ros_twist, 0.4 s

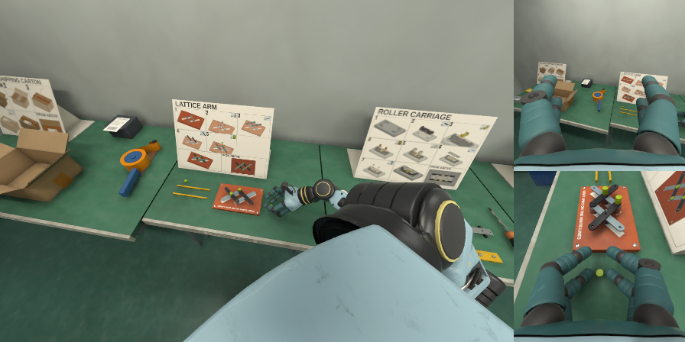R 331 -286 28, 59 53 -61, 67 -74 0, 19, tips 19 -18 131, 19 18 131, -19 18 130, -19 -17 131. L 376 375 540, 84 -55 -7, -55 -84 -1, 112, tips 19 66 131, 19 -66 131, -19 -66 131, -19 66 131. Base. Head -38 51. Camera 110 -47 628, 49 -39 -78, -62 -78 0

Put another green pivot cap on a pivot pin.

right_twist: {linear: {x: 0.001, y: 0.001, z: 0.001}, angular: {x: 0.00, y: 0.00, z: 0.00}}
right_gripper: {position: 0.011}
right_thumb: {thumb_x: 0.000, thumb_y: 0.011, thumb_z: -0.001}
right_index: {index_x: 0.000, index_y: -0.011, index_z: 0.000}
right_middle: {middle_x: 0.000, middle_y: -0.011, middle_z: 0.000}
right_ring: {ring_x: 0.000, ring_y: 0.013, ring_z: -0.001}
left_twist: {linear: {x: 0.000, y: 0.000, z: 0.000}, angular: {x: 0.00, y: 0.00, z: 0.00}}
left_gripper: {position: 0.112}
left_thumb: {thumb_x: 0.000, thumb_y: 0.000, thumb_z: 0.000}
left_index: {index_x: 0.000, index_y: 0.000, index_z: 0.000}
left_middle: {middle_x: 0.000, middle_y: 0.000, middle_z: 0.000}
left_ring: {ring_x: 0.000, ring_y: 0.000, ring_z: 0.000}
cmd_vel: {linear: {x: 0.000, y: 0.000}, angular: {z: 0.000}}
head: {pan: 0.00, tilt: 0.00}
